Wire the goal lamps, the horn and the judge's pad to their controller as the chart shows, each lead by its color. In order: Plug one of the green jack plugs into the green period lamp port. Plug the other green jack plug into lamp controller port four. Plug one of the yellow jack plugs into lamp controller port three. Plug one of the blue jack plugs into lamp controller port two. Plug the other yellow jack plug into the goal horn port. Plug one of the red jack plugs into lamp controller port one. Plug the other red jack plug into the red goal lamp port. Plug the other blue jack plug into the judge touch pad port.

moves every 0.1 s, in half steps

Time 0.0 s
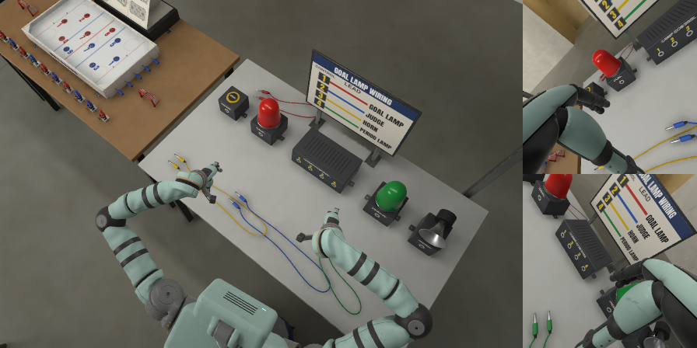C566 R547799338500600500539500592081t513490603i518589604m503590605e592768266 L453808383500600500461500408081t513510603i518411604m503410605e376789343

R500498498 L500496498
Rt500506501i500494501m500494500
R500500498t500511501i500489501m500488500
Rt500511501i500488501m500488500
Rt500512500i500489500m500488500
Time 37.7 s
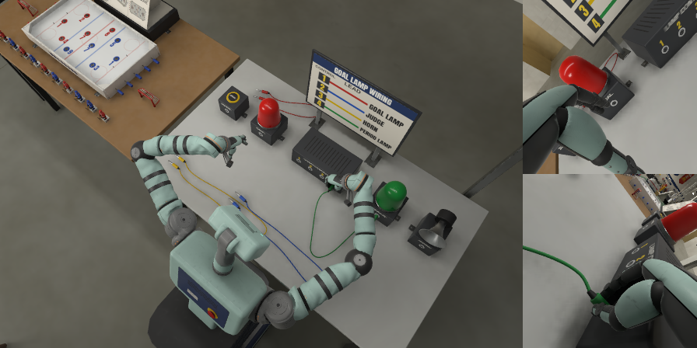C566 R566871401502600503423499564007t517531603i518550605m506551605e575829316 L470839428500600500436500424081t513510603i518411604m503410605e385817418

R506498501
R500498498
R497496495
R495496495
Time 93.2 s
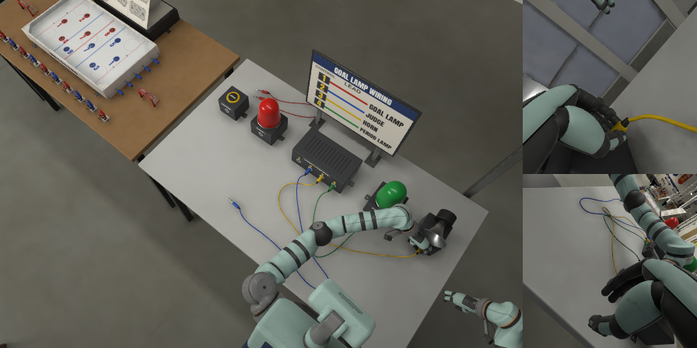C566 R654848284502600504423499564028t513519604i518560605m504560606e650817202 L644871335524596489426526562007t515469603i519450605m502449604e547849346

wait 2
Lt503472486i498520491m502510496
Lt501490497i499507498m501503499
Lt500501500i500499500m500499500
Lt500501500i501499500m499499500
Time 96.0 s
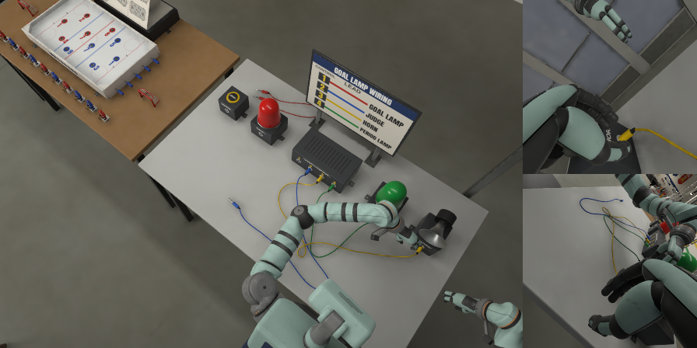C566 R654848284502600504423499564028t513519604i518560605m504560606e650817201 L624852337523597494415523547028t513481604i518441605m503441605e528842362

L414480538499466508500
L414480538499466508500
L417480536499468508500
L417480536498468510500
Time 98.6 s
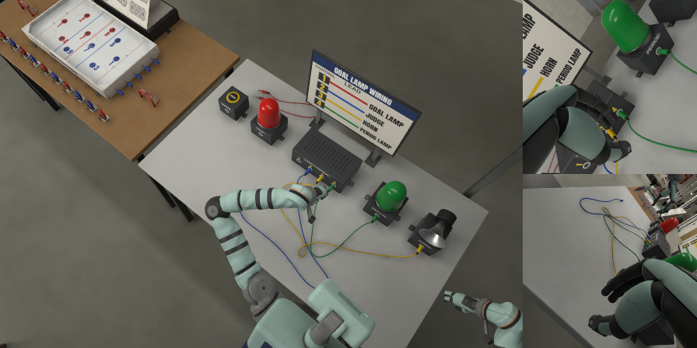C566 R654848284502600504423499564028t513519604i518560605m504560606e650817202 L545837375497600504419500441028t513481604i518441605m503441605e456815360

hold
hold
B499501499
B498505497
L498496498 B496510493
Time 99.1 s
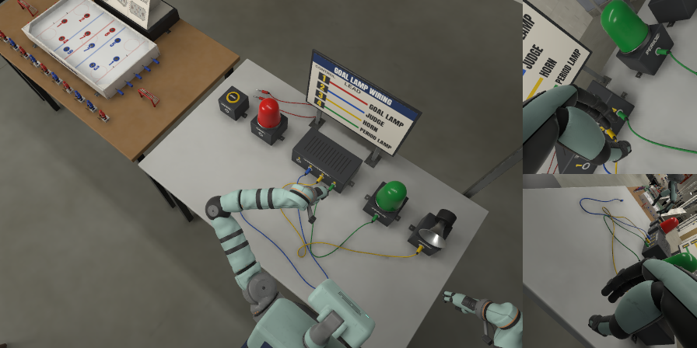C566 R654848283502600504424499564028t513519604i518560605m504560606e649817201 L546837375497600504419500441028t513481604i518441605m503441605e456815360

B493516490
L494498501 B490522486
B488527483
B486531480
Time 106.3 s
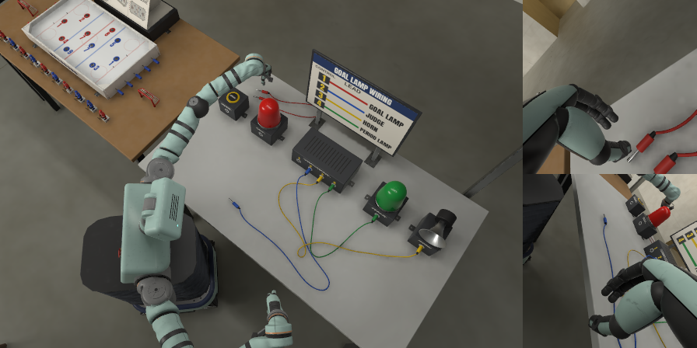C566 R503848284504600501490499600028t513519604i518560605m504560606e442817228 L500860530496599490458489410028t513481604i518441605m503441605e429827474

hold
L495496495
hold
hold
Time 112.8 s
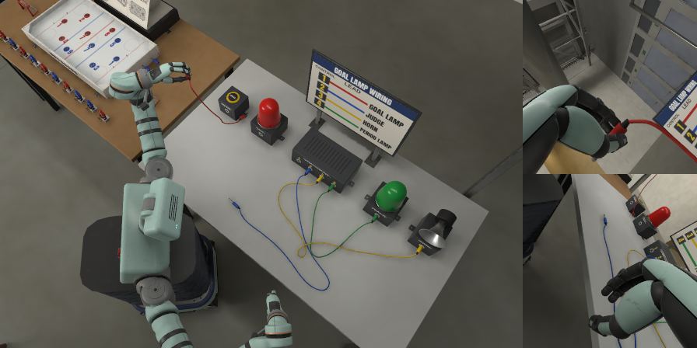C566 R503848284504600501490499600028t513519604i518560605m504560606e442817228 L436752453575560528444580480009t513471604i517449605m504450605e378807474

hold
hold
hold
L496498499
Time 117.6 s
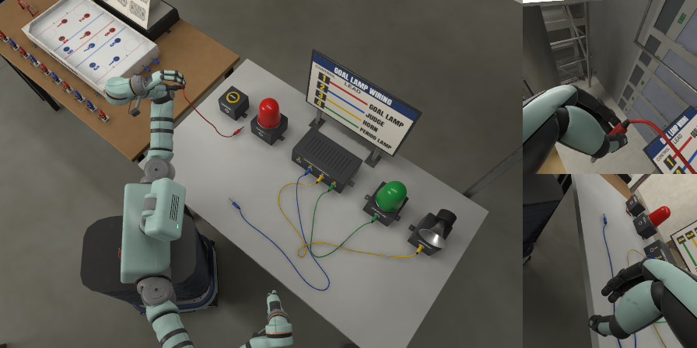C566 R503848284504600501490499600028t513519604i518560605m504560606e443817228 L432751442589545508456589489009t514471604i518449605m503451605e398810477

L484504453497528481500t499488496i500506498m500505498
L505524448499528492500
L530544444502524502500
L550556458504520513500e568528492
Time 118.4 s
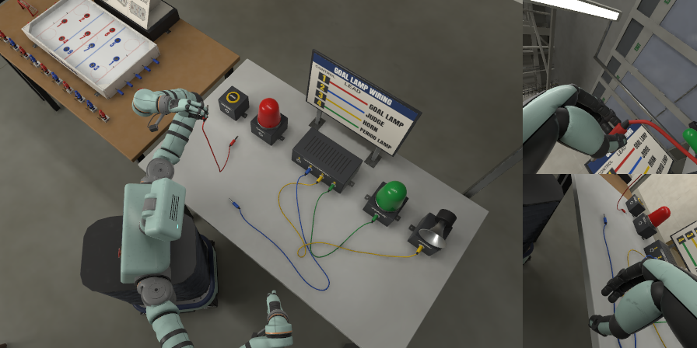C566 R503848284504600501490499600028t513519604i518560605m504560606e442817228 L450773426580557484443582508009t513471604i518449605m503450605e425822475

L564560485510514526500
L564562485508514524500
L564560485508514524500e546552480
L564560485508514524500e547550474
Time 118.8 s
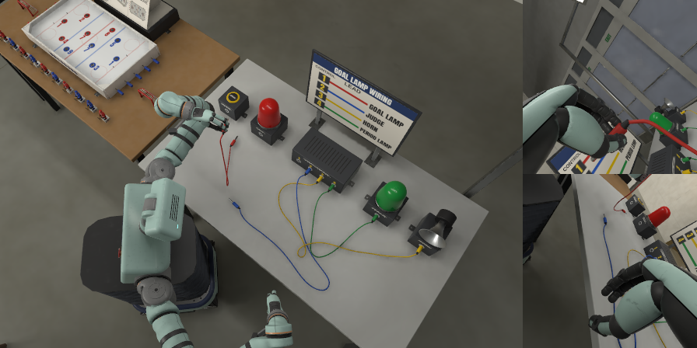C566 R503848284504600501490499600028t513519604i518560605m504560606e442817228 L465787422566572480431569520009t513471604i518449605m503450605e435832471

L564560485508512524500e543552475
L564562485508512524500e539552472
L564560485508514524500e538550468
L562560484508514522500e536548468
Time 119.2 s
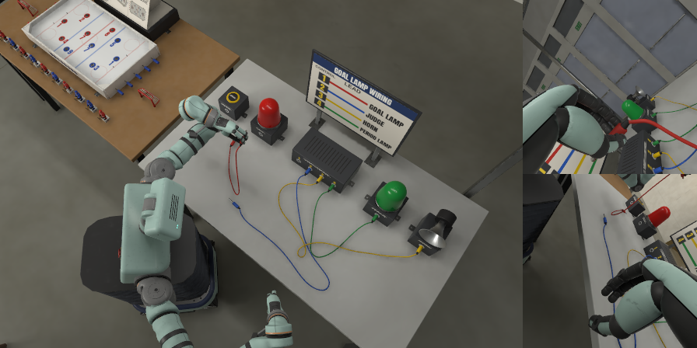C566 R503848284504600501490499600028t513519604i518560605m504560606e442817228 L479802418550584479422554532009t513471604i518449605m503450605e443843465

L555558485509512520500e532546469
L542546489505510515500
L528530493504506511500
L513514496
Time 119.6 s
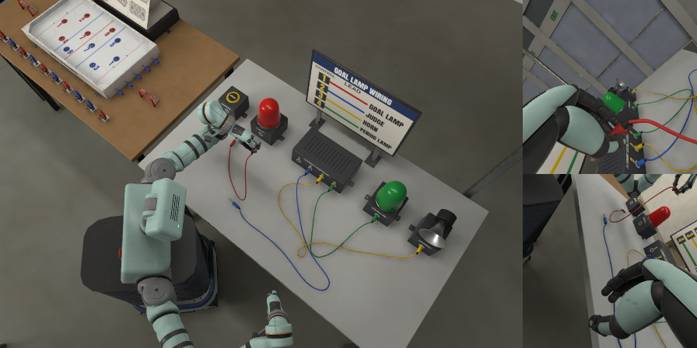C566 R503848284504600501490499600028t513519604i518560605m504560606e442817228 L487812416539590480419544539009t513471604i518449605m503450605e447850461

hold
L498496502500500500500
hold
hold
L496498499
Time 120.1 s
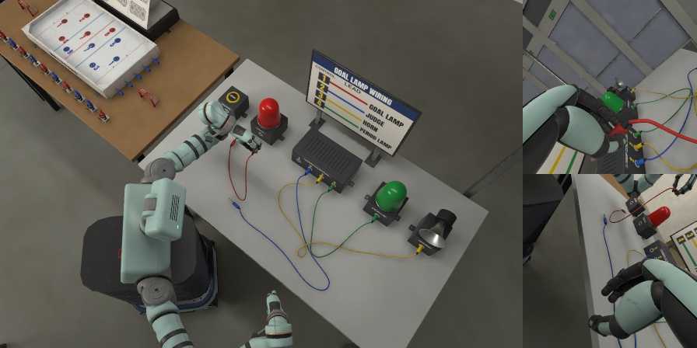C566 R503848284504600501490499600028t513519604i518560605m504560606e442817228 L488812416538590480419543540009t513471604i518449605m503450605e448850460

Lt501488496e478494521
Le449478546
Le436466556
Le428458554
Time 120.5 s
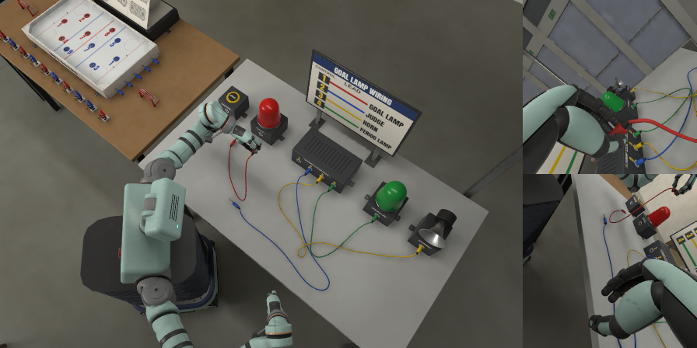C566 R503848284504600501490499600028t513519604i518560605m504560606e442817228 L487812416538590481419543539009t513471604i518449605m503450605e438845469

Le420450549
Le418444541
Le418436530
Re506502503 Le417428520
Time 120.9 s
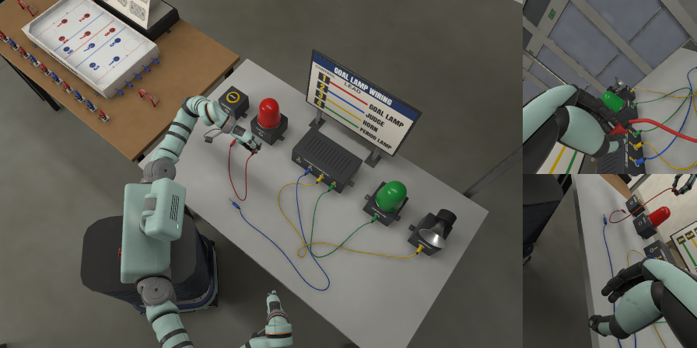C566 R503848284504600501490499600028t513519604i518560605m504560606e442817228 L487812416538590481419543540009t513471604i518449605m503450605e420832478

Le421426509
L498496500e435432499
Le450444493
L498494502e467462494
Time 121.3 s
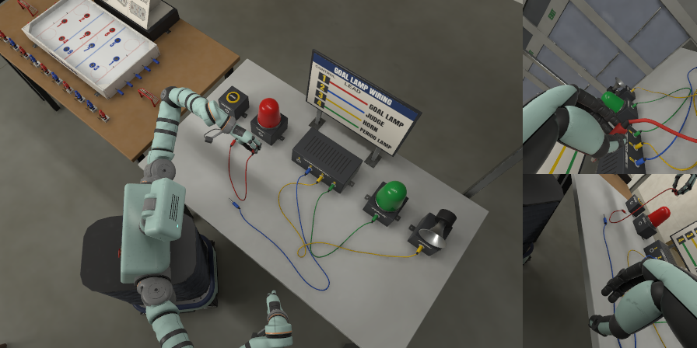C566 R503848284504600501490499600028t513519604i518560605m504560606e442817228 L488812416538590481419543540009t513471604i518449605m503450605e405817479

Le481476495
hold
hold
hold
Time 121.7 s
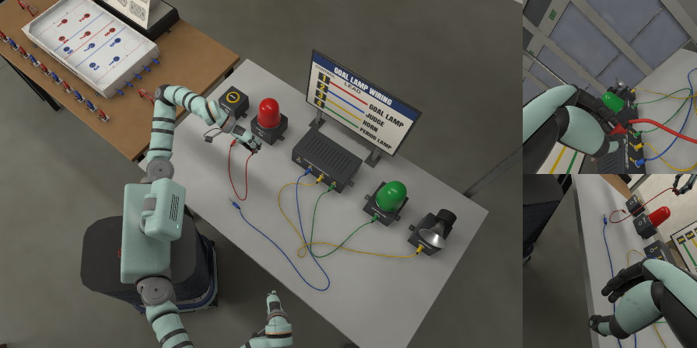C566 R503848284504600501490499600028t513519604i518560605m504560606e442817228 L488812416538590480419543540009t513471604i518449605m503450605e401813478

hold
hold
L506514499502502502500
L517534497505504507500
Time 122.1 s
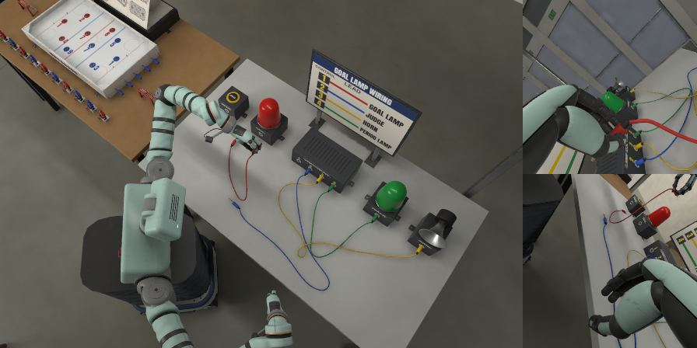C566 R503848284504600501490499600028t513519604i518560605m504560606e442817228 L488814416538591480419542540009t513471604i518449605m503450605e402814478

L529552495508508510500
L539568495512510512500
L544576493514510515500
L544580491514510515500
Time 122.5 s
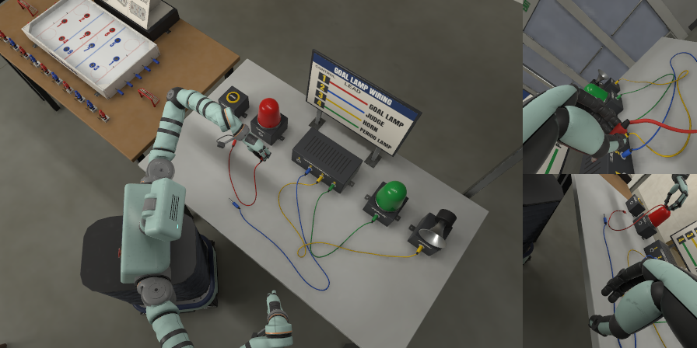C566 R503848284504600501490499600028t513519604i518560605m504560606e442817228 L496828415527595486418531549009t513471604i518449605m503450605e413819478

L544580491514510515500
L546580492515510517500
L546582494516510515500
L546582494514510515500e561534476
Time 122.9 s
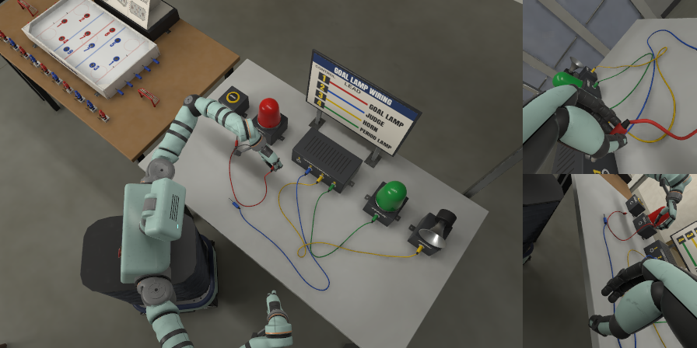C566 R503848284504600501490499600028t513519604i518560605m504560606e442817228 L505845413516599493420517557009t513471604i518449605m503450605e428828475

L547580500514508515500
L548576506512508512500
L542566517509506508500
L536552525
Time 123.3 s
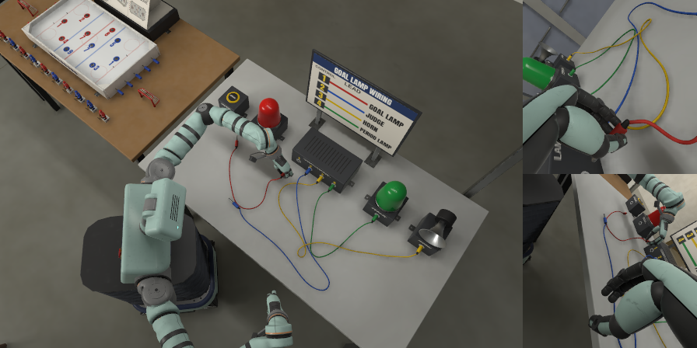C566 R503848284504600501490499600028t513519604i518560605m504560606e442817228 L516863414505600502423503564009t513471604i518449605m503450605e438835469

L526536525502500500500
L517522521
L508508512
hold
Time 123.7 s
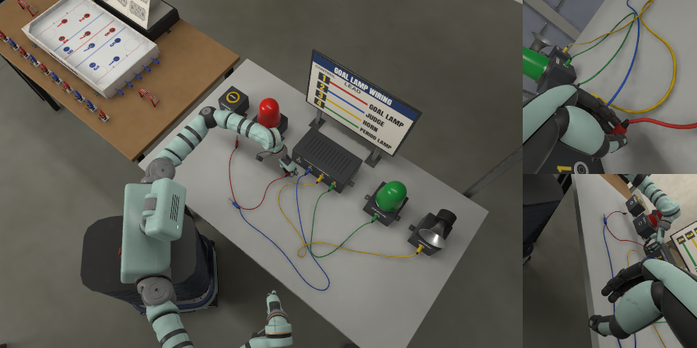C566 R503848284504600501490499600028t513519604i518560605m504560606e442817228 L522871419504600503423501564009t513471604i518449605m503450605e440838468

L498496502
hold
hold
hold
L498498502
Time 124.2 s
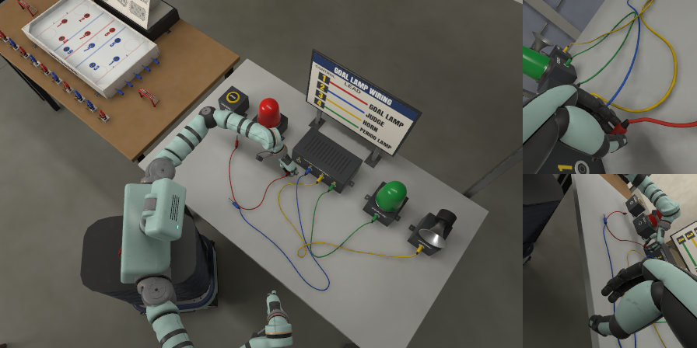C566 R503848284504600501490499600028t513519604i518560605m504560606e442817228 L522871419504600503423501564009t513471604i518449605m503450605e440838468

L500498502
L500496502
hold
hold
hold
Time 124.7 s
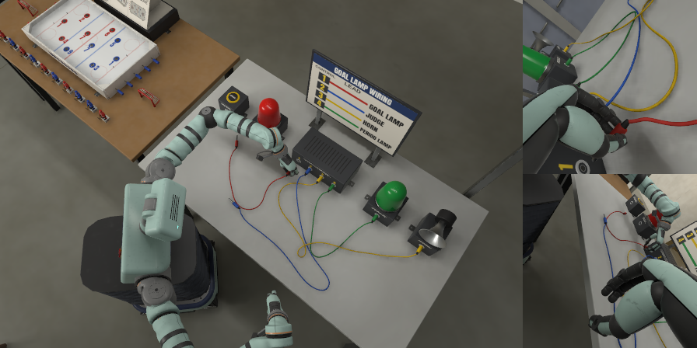C566 R503848284504600501490499600028t513519604i518560605m504560606e442817228 L522871419504600503423501564009t513471604i518449605m503450605e440838468

L503496509498506502500
L509496516495510503500
L509496516495510503500
L508496512496510501500
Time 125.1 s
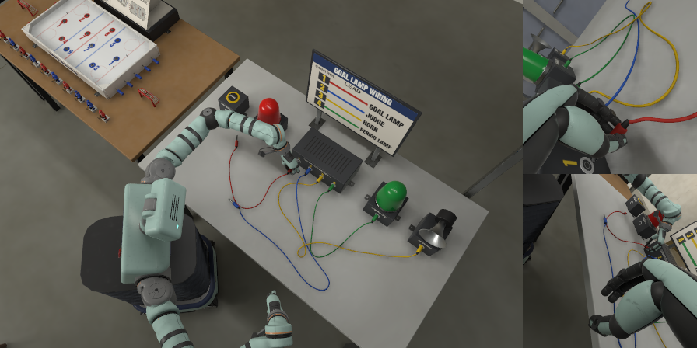C566 R503848284504600501490499600028t513519604i518560605m504560606e442817228 L524871422502600501427501568009t513471604i518449605m503450605e441839467

L507496509498506502500
L503496507
L503496507
L503496507
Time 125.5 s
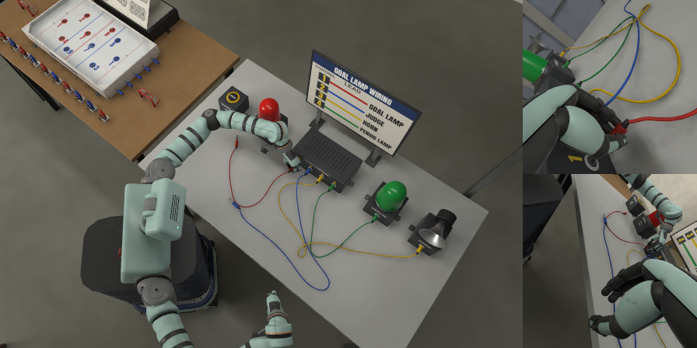C566 R503848284504600501490499600028t513519604i518560605m504560606e442817228 L525871423501600499429501570009t513471604i518449605m503450605e442840466

L503498507
L503498507
L501496504
hold
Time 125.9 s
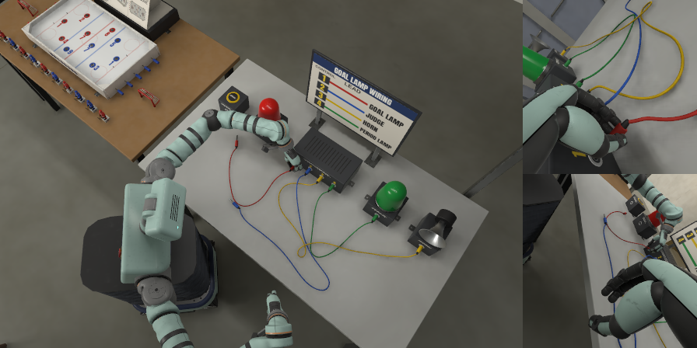C566 R503848284504600501490499600028t513519604i518560605m504560606e442817228 L526871425501600499429501570009t513471604i518449605m503450605e443840466

hold
hold
L501498506t502478490i499513495m501508496
L504498511t505466481i499521490m501513494
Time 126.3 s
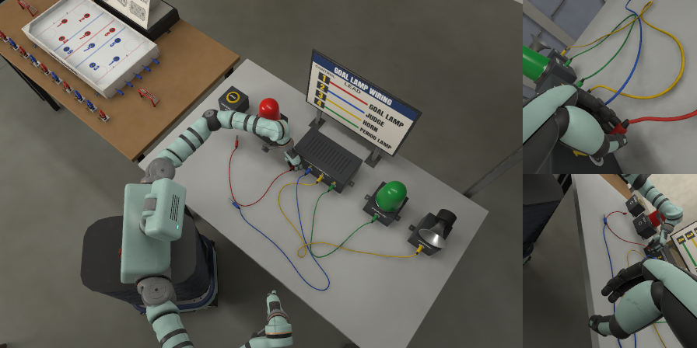C566 R503848284504600501490499600028t513519604i518560605m504560606e442817228 L527871425501600499429501570009t513471604i518450605m503450605e443840466

L506498511t505463476i499524487m501514492
L506498513t505464477i499525487m501515492
L505498517i500526487m500516492
L507500517t504465478
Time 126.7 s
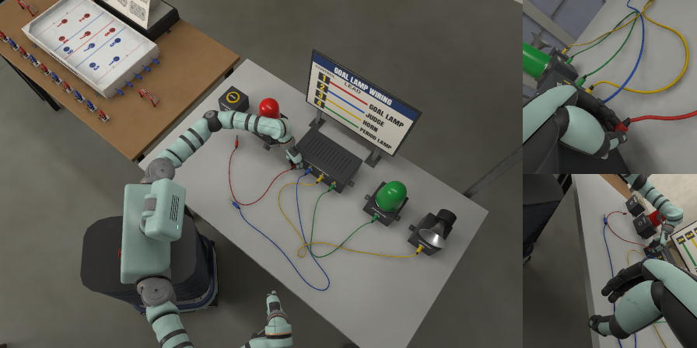C566 R503848284504600501490499600028t513519604i518560605m504560606e442817228 L528871427501600499429501570007t516469603i518450605m509450605e444840465

L507500516
L509500518
L511500520
L510500522
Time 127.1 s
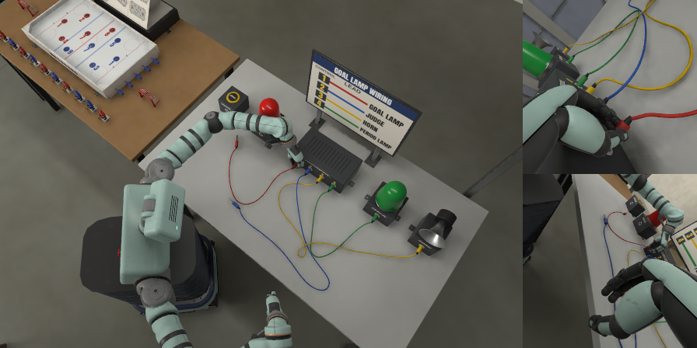C566 R503848283504600501490499600028t513519604i518560605m504560606e442817228 L530871429501600499429501571006t518469603i518450605m508450605e445841464

L510500522i498526486m496514493
L507500517
L504500515
hold
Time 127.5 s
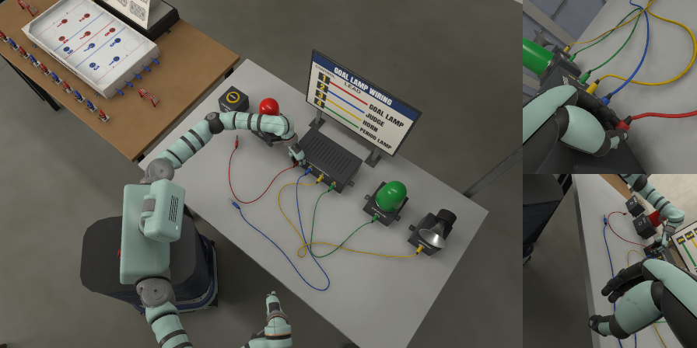C566 R503848283504600502490499600028t513519604i518560605m504560606e442817228 L531870430501600499429501571006t518468603i518449605m507450605e446841463

hold
L501500508t501467479
L500500502
L496500497
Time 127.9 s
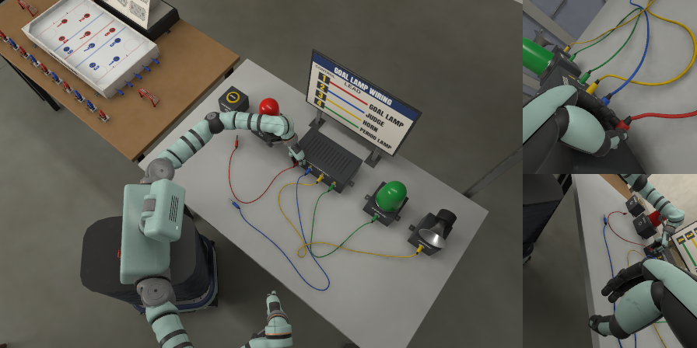C566 R503848284504600501490499600028t513519604i518560605m504560606e443817228 L531871430501600499429501571006t518468603i518450605m506450605e445841464

L495498495
hold
Lt502467480i499525487
hold
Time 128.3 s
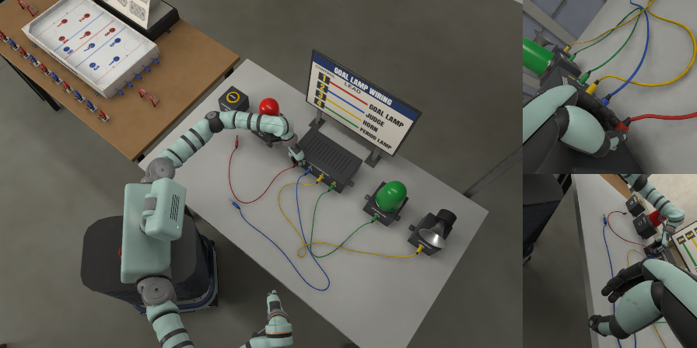C566 R503848284504600501490499600028t513519604i518560605m504560606e442817228 L531871430501600499429501570006t516468603i517450605m506450605e445840464

hold
Lt502475487i499519491m498511495
Lt500491497i500507498m499503499
Lt500501500i499500500m501500500
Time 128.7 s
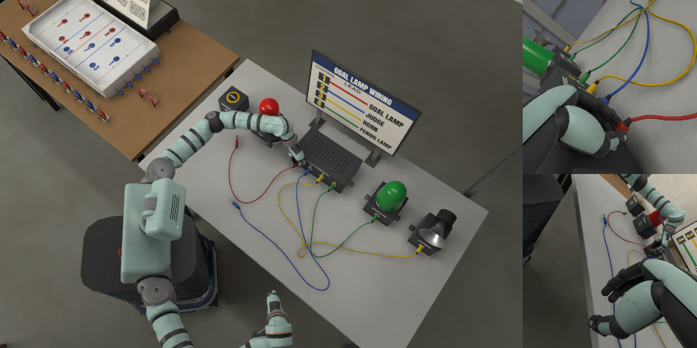C566 R503848284504600501490499600028t513519604i518560605m504560606e442817228 L531871430501600499429501570008t516470604i519450606m505450605e445840464

Li498498500m501498500
Lt500500499i499498500m501498500
Lt500501500i500497500m501497500
Lt500505500i500494500m500494500
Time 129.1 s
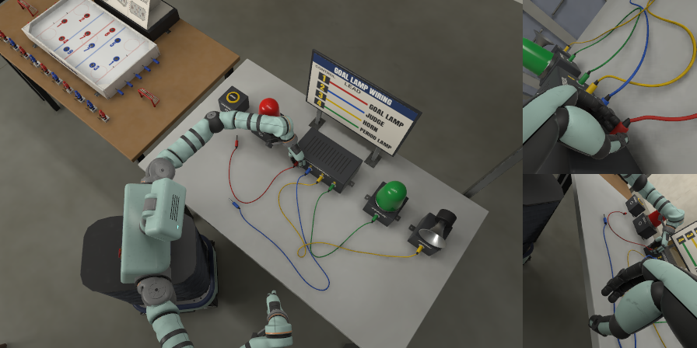C566 R503848284504600501490499600028t513519604i518560605m504560606e442817228 L530871429501600500429501570013t516473604i517447606m507447606e445840464

Lt498510501i500493500m500492500
Lm498494500
Lt498505501
Lm498499500
Lt499500500
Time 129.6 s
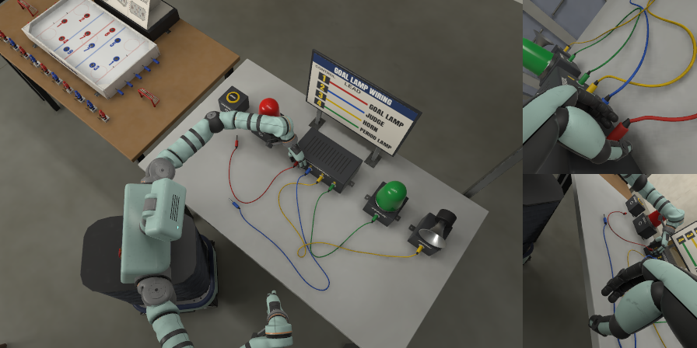C566 R503848284504600501490499600028t513519604i518560605m504560606e442817228 L531871429501600499429501570029t514481605i517440606m504440606e445840464

hold
Lm499500500
Lt499500500
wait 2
L493478493
L484458487
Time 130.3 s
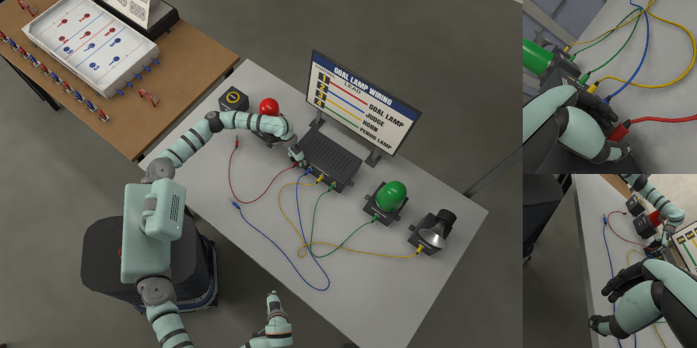C566 R503848284504600501490499600028t513519604i518560605m504560606e442817228 L530869429501600500429501570029t513481605i517440606m503440606e445840464

L465440490500498500500
L444432494502496500500
L425444511504492503500
L410464527507486505500
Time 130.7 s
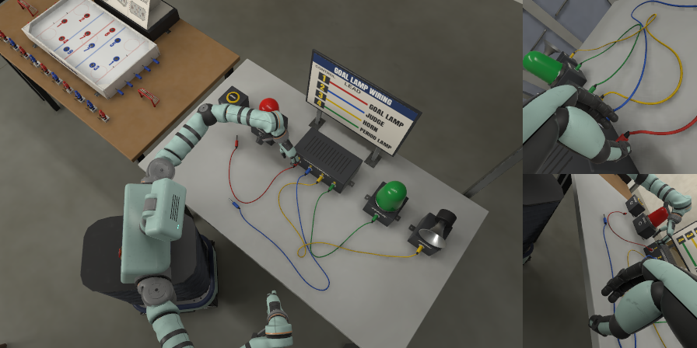C566 R503848284504600501490499600028t513519604i518560605m504560606e442817228 L522858428502600501427500569029t513481605i517440606m503440606e437832470

L404482538509484508500
L405492544507484507500
L406500549507482507500
L406502553507482507500
